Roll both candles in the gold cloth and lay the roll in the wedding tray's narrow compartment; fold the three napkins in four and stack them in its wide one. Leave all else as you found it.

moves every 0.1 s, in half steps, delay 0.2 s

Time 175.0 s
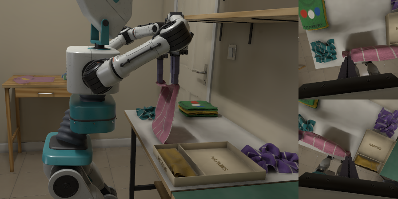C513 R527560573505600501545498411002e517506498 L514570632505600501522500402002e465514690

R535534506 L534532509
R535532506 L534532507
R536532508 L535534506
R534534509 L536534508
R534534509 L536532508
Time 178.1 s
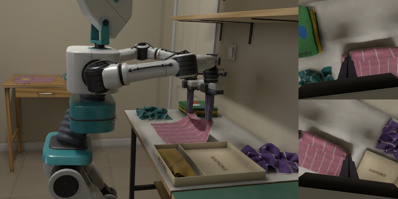C513 R568601581502600500546499411002e528532516 L555608641502600501522500402002e488534676

R465494494496500517500e499498503 L466486493495500519500
R466496493496500517500e500500504 L468488492495500519500
R464502492495500519500 L466494493496500517500
R461510491495500519500 L465500494497500519500
R461512491497500519500 L463502494497500519500
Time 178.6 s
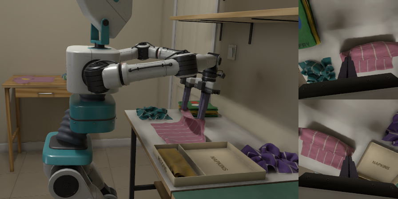C513 R557600579484599496546504411002e528532517 L545605639484599497521500402002e489534674

R461512491496500517500 L464504492497500519500
R461512491497500519500 L464504492495500518500
R461514491496500517500 L465504494496500517500
R466518493497500512500 L467510495498500512500
R469524494 L471516493
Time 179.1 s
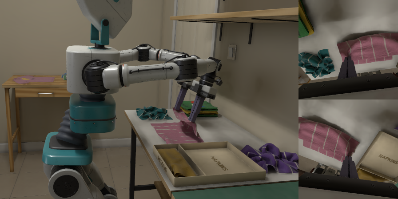C513 R547603577470595494545509411002e529535517 L536606637469595493521500402002e489536674

R469528494 L471518493e486502519
R468526492 L471518493e485500520
R471526493 L472518495e485502520
R472524495 L473518494e487504516
R483516496 L483512496
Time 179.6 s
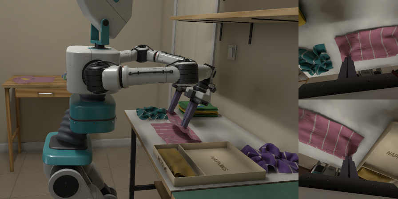C513 R538610575466594493544509411002e529539512 L527610635466594493521500402002e486538679

hold
R500500500
hold
hold
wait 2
R504482500502500495500 L503486501500500496500
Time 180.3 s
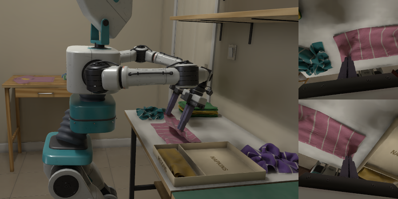C513 R536612574466594493544509411002e529540511 L525612634466594493521500402002e486538680

R507464501502500490500 L505472502500500491500
R510456502502500490500 L507466501502500490500
R510458502500500491500 L507468501502500490500
R510460502501500493500 L507468501503500492500
R508458503503500492500e494466496 L507466501500500491500
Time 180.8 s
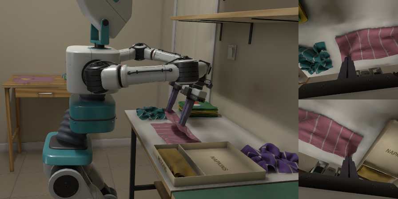C513 R538604575473596494545507411002e529535509 L526606635473596494521500402002e483534681

R507458501502500490500e493466494 L507466501500500491500
R507456501502500490500 L505466502502500490500
R503448501502500490500 L500462500502500490500
R497440499502502490500 L495454498502500490500e483470507
R493436499502500490500 L490450498502500490500e482468508
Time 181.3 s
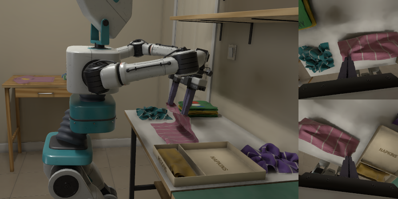C513 R539593575481598496546506411002e527529507 L528597635480598496521500402002e481531683

R492436497500500491500 L490450498502500490500e482472508
R490438498500500491500 L490450498503500492500e483474505
R491436500502500490500 L491450500501500493500
R493436499502500490500 L490450498502500490500
R493436499502500490500 L489452496502500490500
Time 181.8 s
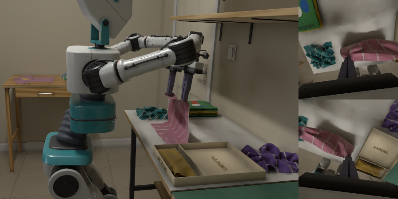C513 R537574575491600498546503411002e523518504 L525582635490600498521500402002e475522685

R486444497501500493500 L485456496501500493500
R481452495500500496500 L479458496500500496500
R479456496500500496500 L477460497502500495500
R479454496502500495500e482470493 L478460494502500495500
R478454494502500495500 L478460494500500496500
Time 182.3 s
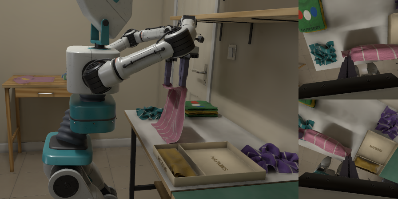C513 R534560574497600499546501411002e521511503 L521571634497600499521500402002e472518686

R478456494500500496500 L476460495500500496500e479476502
R479456496500500496500e479466496 L476460495502500495500
R479456496500500496500e471460493 L476464495502500495500
R473468494500500496500e476470491 L473474494
R469482494e484484489 L468484492
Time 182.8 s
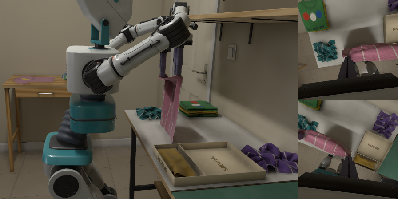C513 R528548573503600501546499411002e515503502 L515560632503600501521500402002e467512687

R466490493 L466488493
R466490493 L466488493
R466488493 L466488493
R466488493 L466488493
R466488493 L467490495
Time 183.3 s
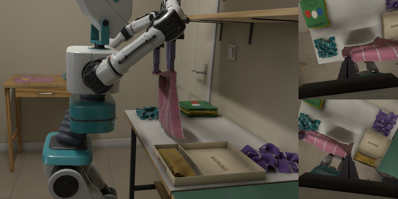C513 R519543571504600501546499411002e511498499 L506556630504600501521500402002e463509688

R469490494 L469490494
R481494495 L481494495
hold
L500500500
hold
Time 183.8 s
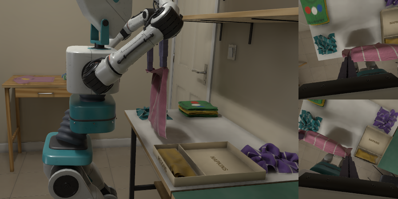C513 R512541569504600501546499411002e509496497 L499553629504600501521500402002e459508689

hold
hold
hold
hold
hold
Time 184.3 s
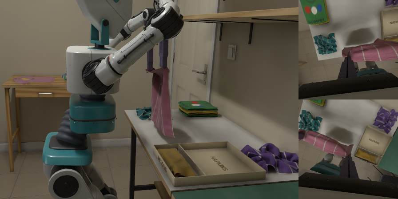C513 R512541569504600501546499411002e509496497 L499553629503600501521500402002e459508689

hold
hold
hold
hold
hold
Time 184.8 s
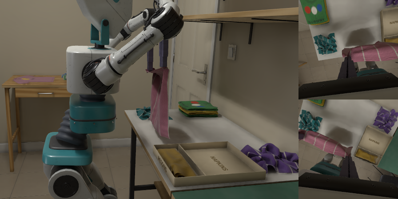C513 R512541569504600501546499411002e509496497 L499553629503600501521500402002e459508689

hold
hold
hold
hold
hold
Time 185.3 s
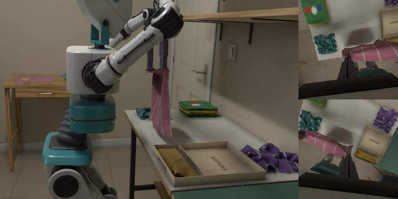C513 R512541569504600501546499411002e509496497 L499553629503600501521500402002e459508689

hold
hold
hold
hold
hold
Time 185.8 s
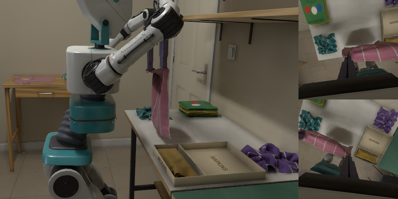C513 R512541569504600501546499411002e509496497 L499553629503600501521500402002e459508689

hold
hold
hold
hold
hold
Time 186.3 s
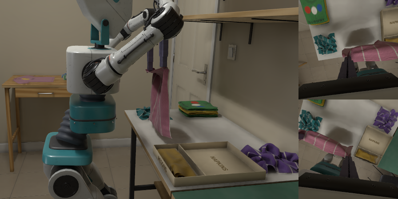C513 R512541569504600501546499411002e509496497 L499553629503600501521500402002e459508689

hold
hold
hold
hold
hold
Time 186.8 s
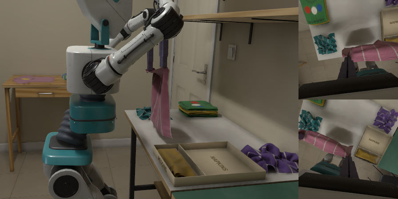C513 R512541569504600501546499411002e509496497 L499553629503600501521500402002e459508689

hold
hold
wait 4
R496512500 L496512500
R491522500501502502500 L490522498
R488526498e500504491 L488526498
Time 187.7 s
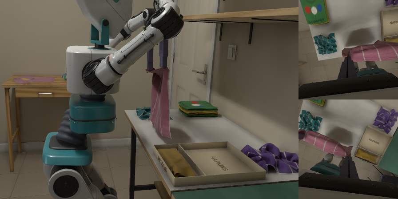C513 R512541569504600501546499411002e509496497 L499553629503600501521500402002e459508689

R490526498e500502491 L490526498
R498522501 L500522500
R508518503 L507518501
R512516503 L512516502
R512516502 L512514503
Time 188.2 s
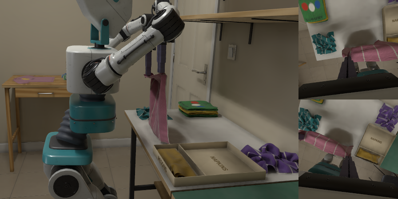C513 R510548569503600501545499411002e510498496 L498560628503600501521500402002e459510691

R517512504 L519510505
R524506505 L527506506
R529504507 L528504505
R529504507 L527502506
R528504505 L527502506
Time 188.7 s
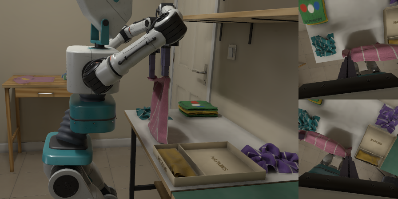C513 R515551571503600501545499411002e512500496 L503563629503600501521500402002e461512691

R528504505 L527504506
R528506505 L528504505e507498495
R528506505 L529504507
R529512507501500497500e502502506 L529510507501500497500
R532518508 L532516508500500496500
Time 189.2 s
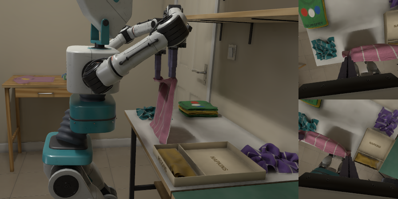C513 R523552572503600501545499411002e514502499 L510564631503600501521500402002e464513690

R534520507500500496500 L534518507
R534522507 L535520506501500497500
R534526507 L534524507
R533530505 L532528508
R532532508 L531530506
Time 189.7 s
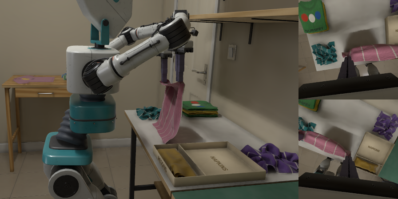C513 R533558574505600501546499411002e517505501 L520569633505600501521500402002e468516688

R532534508 L531530506
R531534506 L531530506
R531532506 L532532508
R531532506 L532530508
R531532506 L531530506e512508493
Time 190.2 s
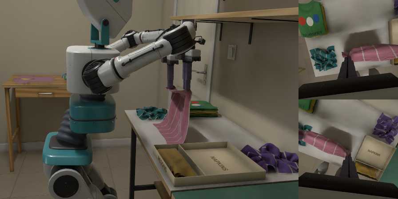C513 R541566576505600501546499411002e519509503 L528577635505600501521500402002e472519687

R531532506e507512510 L533530505
R532532508 L532530508
R532532508 L532530508
R531532506 L532530508
R533532505 L533530505
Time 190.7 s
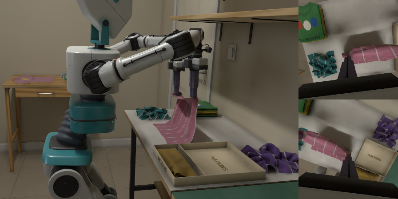C513 R550576578505600501546499411002e523515506 L537586637505600501521500402002e477523685

R534534507 L533530505
R534536507501500497500 L534532507499500498500
R534536507 L534532507
R534534507 L534530507
R534534507 L534530507501500497500
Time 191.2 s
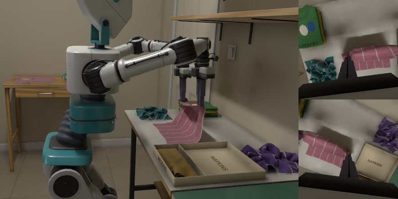C513 R558584580506600501546499411002e525520509 L546594639505600501521500402002e480527682

R534534507 L534532507
R534534507 L534532507e520508480
R534534507 L534530509e518510481
R534534507501500497500 L534530507
R534534507 L534532507
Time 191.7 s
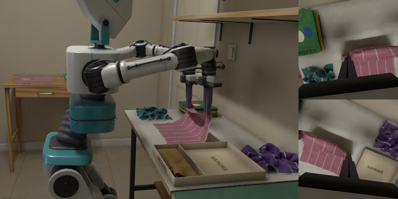C513 R568595582506600501546499411002e527527516 L556603641506600501521500402002e486532677

R532532508 L531528506501500497500
R519520505 L519518503
hold
hold
hold
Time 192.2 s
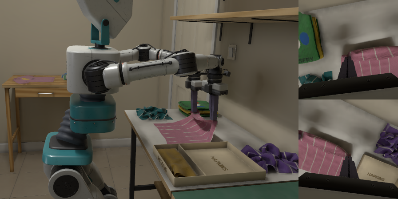C513 R574601583507600502546499411002e528531520 L562609642507600501521500402002e489536674

R502500499 L501500502
hold
hold
hold
hold
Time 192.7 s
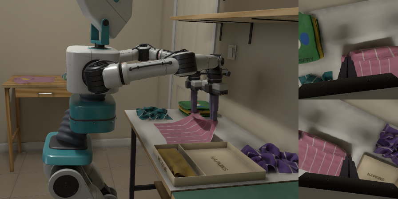C513 R575601583507600502546499411002e528531520 L562609642507600501521500402002e489536674

R486498497499500507500 L486494497499498507500
R469496494497500512500 L472490495497498514500
R465494494496500515500 L467486495496500517500
R466494493496500515500 L468488496496500517500
R466494493496500515500 L469488494497500514500
R465496494496500517500 L467488495497500514500
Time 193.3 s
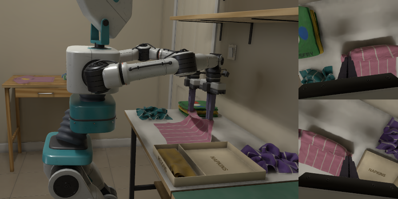C513 R569600582498600500546500411002e528531520 L556607642498600499522500402002e490535674

R465502494496502517500 L467492495496500517500
R465508494496502517500 L468500496495500519500
R465512494497500519500 L467506495497500519500
R465514494497500519500 L467504495497500519500e505502491
R465512494495500519500 L467502495497500519500e505502491
